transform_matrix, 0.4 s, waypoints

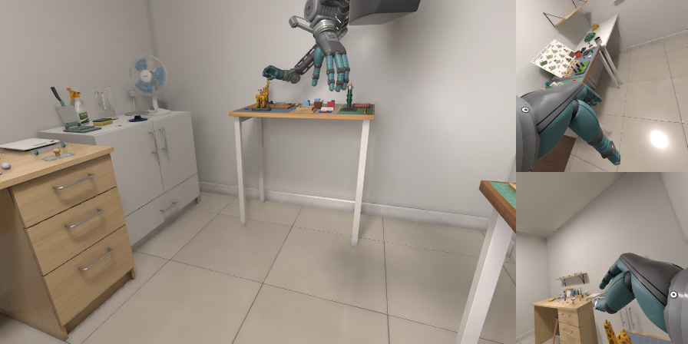R 420 -536 1022, 55 75 -36, 73 -22 65, 11, tips 15 28 125, 15 66 125, 6 43 74, -10 40 66. L 272 409 1017, 7 -4 -100, 27 -96 6, 96, tips 15 12 123, 21 -106 124, 4 -106 125, -13 -107 122. Base. Camera 443 1232 1063, 3 -94 -34, -100 -1 -3
right matrix: -0.411 0.729 0.548 0.420 0.619 -0.218 0.754 -0.536 0.669 0.649 -0.362 1.022; gripper: 0.011; thumb: 0.015 0.028 0.125; index: 0.015 0.066 0.125; middle: 0.006 0.043 0.074; ring: -0.010 0.040 0.066
left matrix: 0.960 0.272 0.074 0.272 0.275 -0.961 -0.040 0.409 0.060 0.059 -0.996 1.017; gripper: 0.096; thumb: 0.015 0.012 0.123; index: 0.021 -0.106 0.124; middle: 0.004 -0.106 0.125; ring: -0.013 -0.107 0.122
base: 0.000 0.000 0.000

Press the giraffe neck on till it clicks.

right matrix: -0.446 0.832 0.331 0.425 0.733 0.127 0.669 -0.535 0.514 0.541 -0.666 1.020; index: 0.015 0.066 0.126
left matrix: 0.960 0.272 0.073 0.272 0.275 -0.961 -0.040 0.409 0.060 0.059 -0.996 1.017
